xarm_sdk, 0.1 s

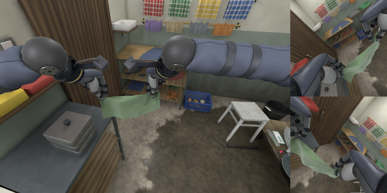R 513 -25 422, 3 4 -100, 97 24 4, 0, tips 14 37 125, 24 49 125, 7 51 126, -10 43 56, -22 42 51. L 487 157 424, 1 -7 -100, -99 10 -1, 0, tips 20 -46 122, 26 -58 126, 6 -52 123, -10 -43 56, -22 -42 51. Base. Head 0 40. Camera 136 -1 720, 77 0 -64, 0 -100 0
right.set_servo_cartesian([513.2, -24.9, 422.4, 177.6, -1.9, 104.0])
right.set_gripper_position(0)
right.move_thumb(13.6, 36.5, 125.0)
right.move_index(24.1, 49.3, 125.4)
right.move_middle(7.0, 50.6, 125.7)
right.move_ring(-9.9, 42.5, 55.8)
right.move_little(-21.7, 41.8, 50.6)
left.set_servo_cartesian([487.1, 156.9, 424.2, -179.2, -3.9, -95.9])
left.set_gripper_position(0)
left.move_thumb(20.2, -45.6, 122.1)
left.move_index(26.3, -57.6, 125.8)
left.move_middle(6.2, -51.6, 122.9)
left.move_ring(-9.9, -43.0, 55.8)
left.move_little(-21.8, -41.7, 50.9)
base.move(0.0, 0.0, 0.0)
head.move(0.0, 39.9)

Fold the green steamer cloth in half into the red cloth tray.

right.set_servo_cartesian([513.8, -25.1, 422.1, 177.6, -1.7, 103.9])
right.move_thumb(20.0, 73.5, 106.2)
right.move_index(17.3, 31.4, 116.6)
right.move_middle(4.0, 33.4, 115.1)
right.move_ring(-10.1, 42.1, 56.2)
right.move_little(-21.3, 41.5, 50.8)
left.set_servo_cartesian([486.3, 158.9, 423.1, -179.2, -3.9, -95.8])
left.move_thumb(19.8, -71.6, 108.1)
left.move_index(20.6, -40.0, 117.8)
left.move_middle(5.4, -41.6, 116.7)
left.move_ring(-10.0, -43.3, 55.6)
left.move_little(-21.4, -41.7, 50.8)
base.move(0.0, 0.0, -2.5)
head.move(0.1, 39.9)
